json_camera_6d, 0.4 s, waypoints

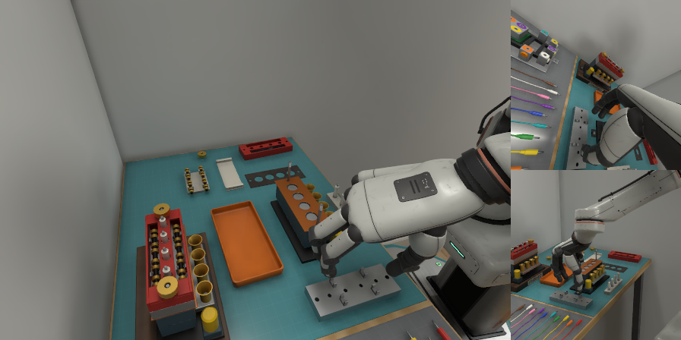R 167 145 442, -2 69 72, -100 -8 5, 76, tips 21 20 177, 34 117 178, 9 117 178, -14 57 94, -30 55 85. Base. Camera 462, 1 -81 -59
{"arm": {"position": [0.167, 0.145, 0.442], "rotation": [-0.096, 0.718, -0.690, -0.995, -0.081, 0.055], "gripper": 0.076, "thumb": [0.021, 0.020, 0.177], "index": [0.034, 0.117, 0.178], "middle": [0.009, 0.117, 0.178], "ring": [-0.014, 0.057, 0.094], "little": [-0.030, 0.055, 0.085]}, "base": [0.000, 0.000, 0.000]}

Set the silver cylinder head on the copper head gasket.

{"arm": {"position": [0.171, 0.153, 0.431], "rotation": [-0.403, 0.638, -0.656, -0.915, -0.261, 0.308], "gripper": 0.068, "thumb": [0.021, 0.022, 0.177], "index": [0.034, 0.110, 0.178], "middle": [0.009, 0.110, 0.178], "ring": [-0.015, 0.058, 0.094], "little": [-0.030, 0.055, 0.084]}, "base": [0.000, 0.000, 0.000]}
